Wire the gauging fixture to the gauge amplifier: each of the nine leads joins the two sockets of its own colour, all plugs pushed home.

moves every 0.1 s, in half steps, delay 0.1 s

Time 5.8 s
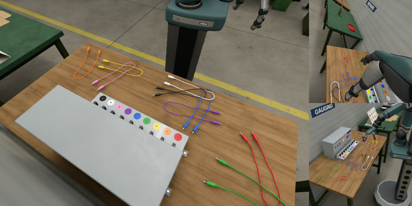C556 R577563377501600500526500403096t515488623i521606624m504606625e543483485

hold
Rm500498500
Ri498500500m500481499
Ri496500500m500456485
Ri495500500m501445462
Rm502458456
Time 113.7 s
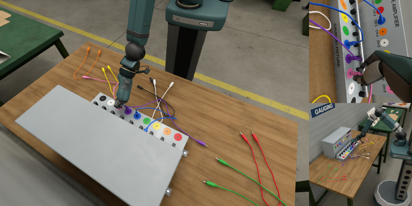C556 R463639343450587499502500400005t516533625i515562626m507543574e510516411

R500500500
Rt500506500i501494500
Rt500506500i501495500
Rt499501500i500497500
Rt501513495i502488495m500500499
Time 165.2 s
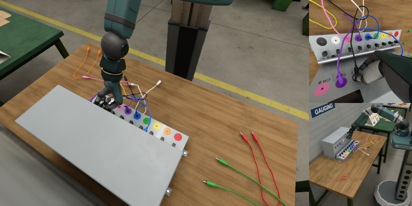C556 R454618323423552463562576480001t517535624i516557626m507545562e508505400

hold
R496500495t499513495i503486495
R498502501495496506500t500504499i501495499
R500504506490494509500t500499500i500501500
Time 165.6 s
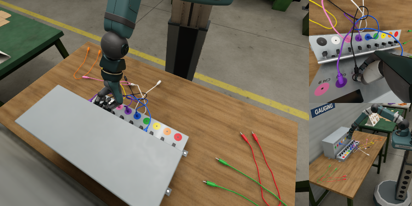C556 R454617323423552463562576480001t517535624i516557626m507545562e508505400

R502504508489492512500t500498500i499502500
R503504510491492511500
R504504511492490513500
R504504511492492513500
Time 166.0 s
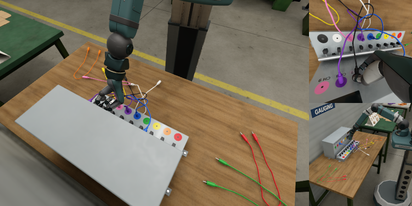C556 R454618324422544456557579478005t517532625i516560626m507545562e508504400

R504504511490492514500
R504504511490492514500
R504504511492492513500
R503504510491494511500
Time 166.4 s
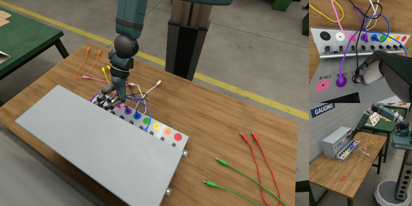C556 R455618326421533448551583476005t517532624i516560626m507545562e508503401

R502502506494496508500
hold
hold
Rt498505500i501493500m499499512
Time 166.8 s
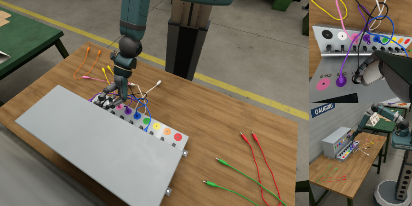C556 R455618327421526444547584474005t517532624i516560626m507545562e508503401

hold
Rt498501500i500496499
Rt501513496i502486494m500500502
Rt503525489i505475487m500500497
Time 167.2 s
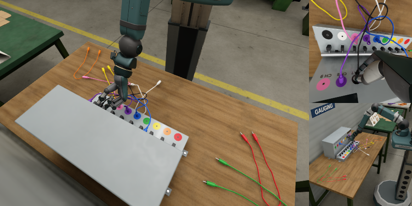C556 R455618327421527445547584474003t516533625i516558627m506544574e508503401

Rt504534484i507468482
Rm500500497
R499498498i507468483m500500497
R496496495m500500497
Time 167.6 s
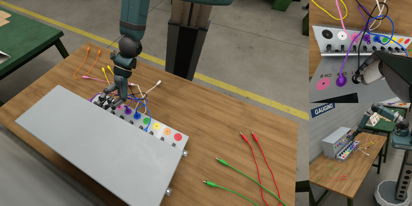C556 R455618327421526445547584474000t516535624i516556625m506544571e508503401

R493492490m500500497
R491490484
R490490480m500500497
R487492479
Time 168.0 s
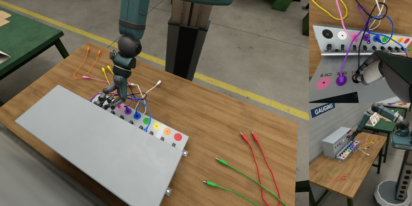C556 R455618326421527445547584475000t516536624i516557626m506544568e508503401

R485492480
R483492478i507467482m500500497
R483494478
R483496478
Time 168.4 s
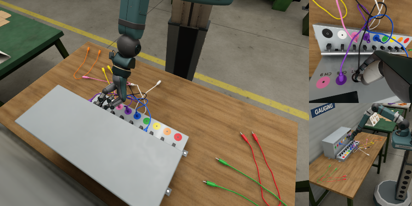C556 R455618326421528445547584475000t517536624i516557626m506544565e508504401

hold
hold
R493498490t500516494i503482493
R499500498t500499500i500499500
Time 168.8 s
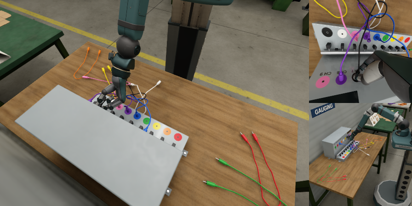C556 R454618325421528445547584475000t518536624i516557626m506544563e508504401

R499500498t500498500i500502500
R499500498t501497500i500504500
R507496502t499494500i499508500m500500502
R516492505500498500500t499499500i500503500m500498503
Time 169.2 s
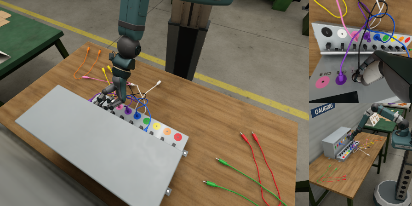C556 R454618325421527445547584474004t518533624i516559626m506544563e508504401

R528486514500496500500t498493500i499508499m500499507
R533480523m500500505
R535472537500498500500t499495500m500500504
R535464545t499498500i500502500m500500502
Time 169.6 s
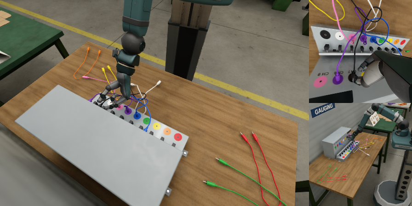C556 R459615328422526443547584475014t516527624i515567625m506543569e510499402

R529464545m500500502
R522472537m500500502
R511486522m500500502
Rm500500502
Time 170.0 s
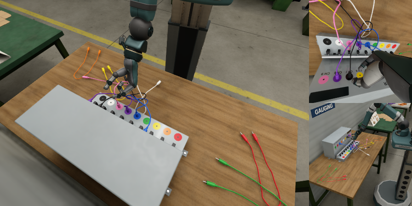C556 R466608337423527443548584475017t515525624i515569625m506543571e513490406

hold
Rm500501502
Rt500504500i500496500
R500498506499504496500
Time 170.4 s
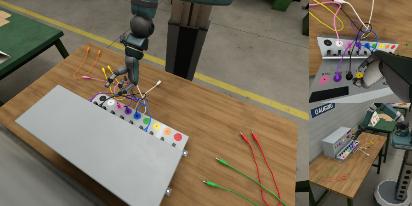C556 R466608337423527443548584475017t515524624i515569625m506543574e513489407

R500498515498510492500t500501500i500501500
R502498525494516487500t501508498i501493498m500500499
R502498533493520483500t499500500i499500500m499500500
R503498537492524482500t501509498i501491498m500500499
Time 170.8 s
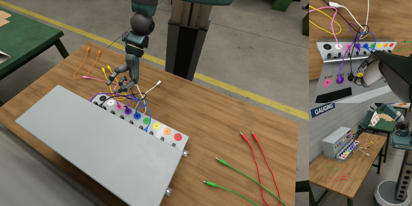C556 R466608341420530448551580469009t516530624i516564624m506544574e513488408

R502498539490526480500t501515495i502485495m500500497
R501498542490528480500t502521493i503480493
R501496542490530480500t499492502i499507502m500500501
R501496542489530478500
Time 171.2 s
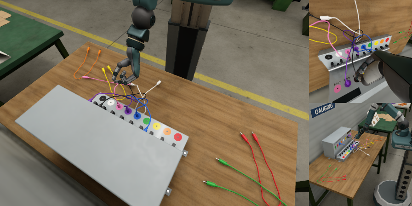C556 R466608350416538461554570453000t516542620i517553621m506544571e513484410

R501498542490530480500i498512504
R499498542490530480500m500500501
R499498542490530480500
R499496542490530480500
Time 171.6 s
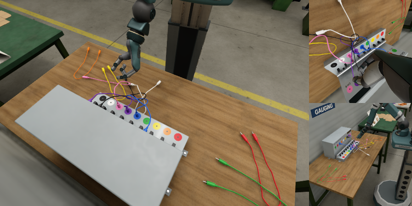C556 R467607359416549476551558437011t515529624i515565626m506544574e513481414

R501496542490530480500
R499498542490532480500
R499498542490532480500
R499498542490532480500
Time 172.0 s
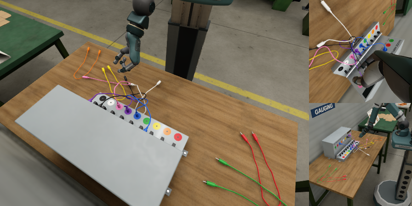C556 R467607368420559490543546422011t515528624i515565626m506544574e512478418

R497496543490532480500
R496498541488532483500
R496502541488532483500
R497506537488532483500
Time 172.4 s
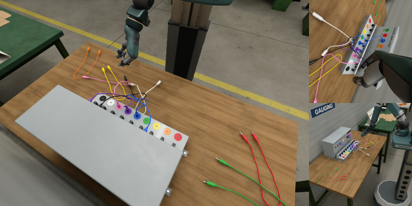C556 R467607377428569503529534410011t515528624i515565626m506544574e511475422

R498514532488532481500
R496524528488532481500
R495532525488532483500
R494536521486532483500
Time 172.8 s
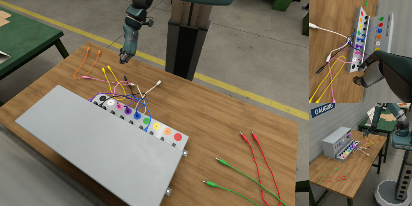C556 R467611384439579512511523403011t515528624i515565626m506544574e509476423

R496538520486532483500
R498538520486532483500
R496538520486532483500
R495538518486532483500
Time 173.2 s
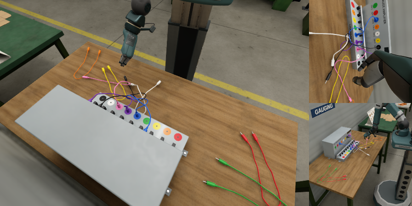C556 R467619388453587516490513401011t515528624i515565626m506544574e503481421

R496540520486532483500
R496540520486532483500
R496540520487532485500
R496538520487532485500
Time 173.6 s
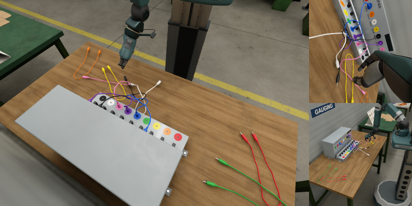C556 R467628392468593517469506405011t515528624i515565626m506544574e498487420

R496540522487532485500
R496542520487532485500
R497546518487532485500
R498548513487530485500
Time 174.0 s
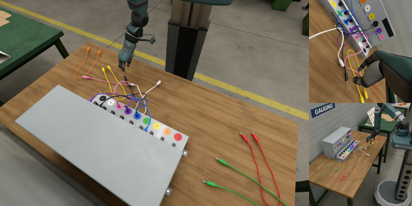C556 R467637396482597513448502414011t515528624i515565626m506544574e492495419

R497546509488526487500
R497538505491520490500
R497528503492514494500
R499516503495508497500
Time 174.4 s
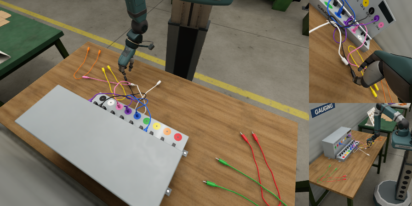C556 R466646398492599508434500425011t515528624i515565626m506544574e487504418

hold
R500500500
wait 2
R508498498496504499500t500495500i500505500
R515496493491508497500
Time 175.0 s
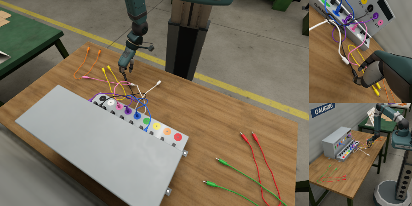C556 R467647398492600506432500426012t515528624i515566626m506544574e486506418

R524492490486512494500t500496500i500504500
R531490490481516493500
R536486489479520492500
R540486487476520491500
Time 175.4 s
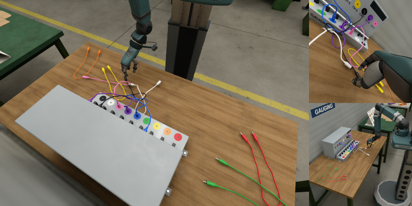C556 R472645396496600496425494434018t515524624i515570626m506544574e488506416

R541486485474520489500
R544488486474520489500
R542488487473518488500
R544490486475518487500
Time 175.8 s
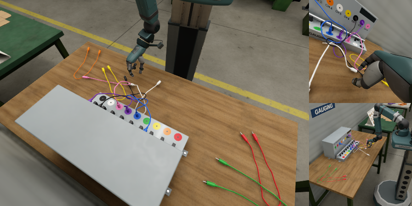C556 R479643393501598480417490445018t515524624i515570626m506544574e491507412

R541490485474518485500
R541488485472516486500
R542488487472516486500
R542492487474514483500
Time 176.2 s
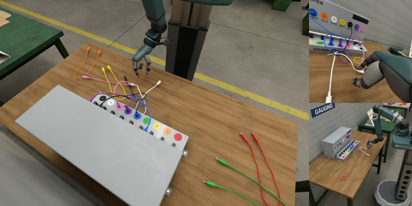C556 R488640389507592461410489458018t515524624i515570626m506544574e494510408

R538500486474514483500
R532510490474516483500
R525520492474516483500
R516530497476516484500
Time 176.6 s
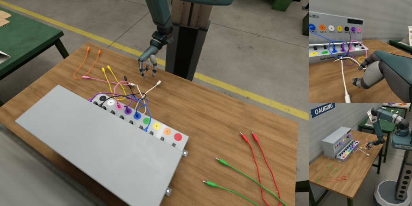C556 R497640386513580442404494471018t515524624i515570626m506544574e497517402

R508534499481514487500
R503530501488510489500
R500518500494506495500
R500506500497502499500
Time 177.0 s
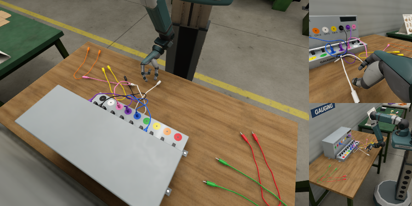C556 R498646385514572431402500480018t515524624i515570626m506544574e498529400

hold
hold
hold
R514508504500498500500
R527516506500494500500
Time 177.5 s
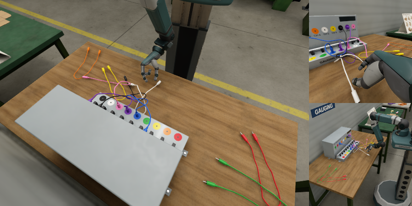C556 R498646385514571431402500481018t515524624i515570626m506544574e498530400

R538524509500492500500
R542526508500490500500
R533530506500492500500
R518530503
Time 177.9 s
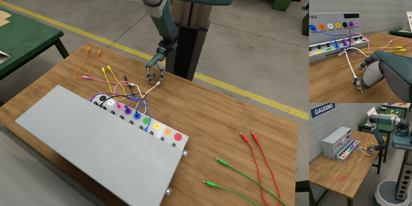C556 R506651387518571432403500475018t515524624i515570626m506544574e501537397

R506526500500498500500
R501520502t500501500i500498500
R494510506500502500500t500503500i500496499m500500499
R485502513500506500500t500505500i500495500m500500501
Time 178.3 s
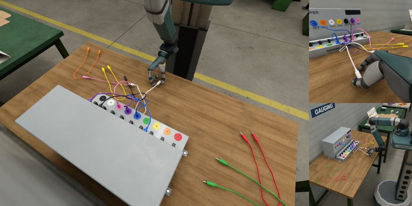C556 R508656387519571432404500474018t515524624i515570626m506544574e503543396

R483502514500506500500
R489502512500504500500t499502500i500498500m500500499
R499502509t499502499i500498499m500500497
R506502505t499502499i500498499
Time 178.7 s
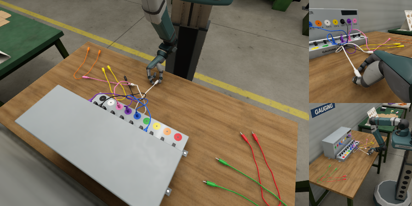C556 R505656389516571431403500477011t517528624i516564625m506544574e500544398

Rm500500498
Rm500500498
hold
hold
R500500500503498501500
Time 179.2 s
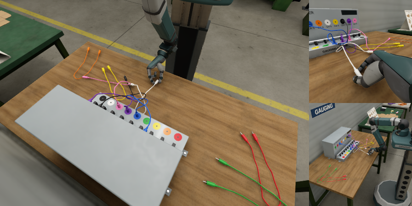C556 R506656390516571431403500477008t517530623i516563624m506544571e500544398

R497498499514492504500
R495498497525486507500
R493498498530482509500
R495498497531478511500
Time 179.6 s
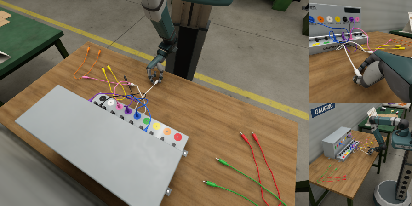C556 R505656390517577439404500472008t517530623i516562624m506544570e500539398

R495498497531476511500
R495498497529476512500
R495500497527474512500
R497500497525472513500
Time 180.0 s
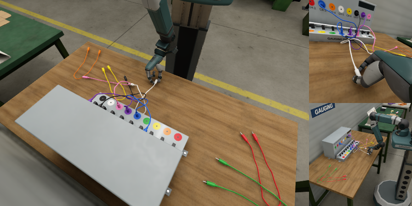C556 R504656390519589459410500457008t518530623i516562624m506544570e500529398

R497500497523472514500
R497500497521470514500
R499500496519470515500
R499502496517470515500
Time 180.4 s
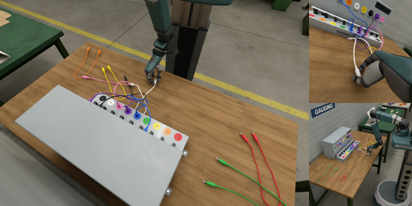C556 R504656390516596479420500440008t518530623i516562624m506544570e501522399

R499502498516470516500
R499502498514468519500
R501502497514468519500
R501502496514468517500
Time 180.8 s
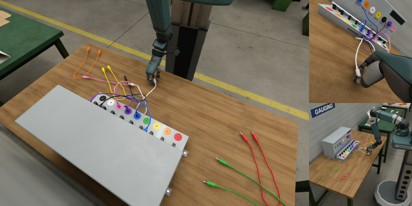C556 R503656391508599493435500424008t517530623i516562624m506544570e502519399

R501502497512468517500
R501502497510468520500
R504502499509468520500
R504504499509468520500
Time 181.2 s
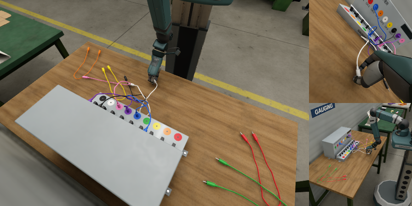C556 R503655391495600503454500411008t516530623i516562624m506544570e504517398

R504504499507468521500
R504504501507468521500
R504504501505468523500
R503504501503470524500
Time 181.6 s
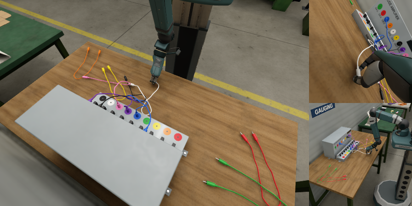C556 R503655391479598505475500403008t517530623i516562624m506544570e506518397

R503504501503470524500
R504506501502470525500
R505506503500472527500
R506506505498472528500
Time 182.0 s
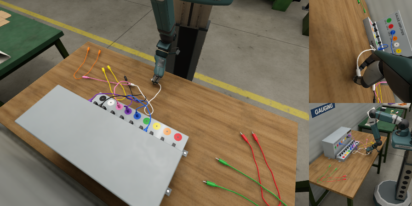C556 R503655391462593501497500400008t516530623i516562624m506544570e507521395

R503506503496474528500
R503506503496474528500
R503508503494476529500
R505508503493478532500
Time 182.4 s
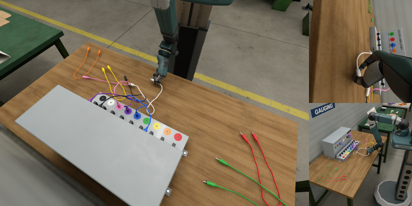C556 R503656391445583491516500401008t516530623i516563624m506544570e508528394

R504508505491478532500
R503508503489480533500
R503508503489482533500
R503508503489484531500
